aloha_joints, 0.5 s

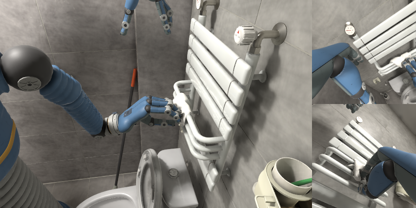R joints 98 -14 21 82 -164 -99 156, 874 -18 1145, 93 -13 -34, 34 -4 94, 30, tips 26 46 198, 37 103 200, 7 103 199, -22 103 194. L joints 155 -2 4 86 -4 -32 8, 794 214 1440, 0 0 -100, -100 0 0, 154, tips 26 17 196, 37 -167 198, 7 -168 200, -22 -169 194. Torso joints 459. Camera 701 -658 1700, 13 79 -59, 99 -15 1
[2.702, -0.042, 0.066, 1.501, -0.077, -0.550, 0.132, 1.00, 0.026, 0.017, 0.196, 0.037, -0.167, 0.198, 0.007, -0.168, 0.200, -0.022, -0.169, 0.194, 1.702, -0.242, 0.375, 1.429, -2.862, -1.734, 2.717, 0.20, 0.026, 0.046, 0.198, 0.037, 0.103, 0.200, 0.007, 0.103, 0.199, -0.022, 0.103, 0.194, 0.459]

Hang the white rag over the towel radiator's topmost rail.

[2.703, -0.041, 0.066, 1.503, -0.077, -0.550, 0.132, 1.00, 0.026, 0.017, 0.196, 0.037, -0.167, 0.198, 0.007, -0.168, 0.200, -0.022, -0.169, 0.194, 1.751, -0.241, 0.404, 1.565, -2.834, -1.801, 2.727, 0.20, 0.026, 0.047, 0.198, 0.037, 0.103, 0.200, 0.007, 0.103, 0.199, -0.022, 0.104, 0.194, 0.459]
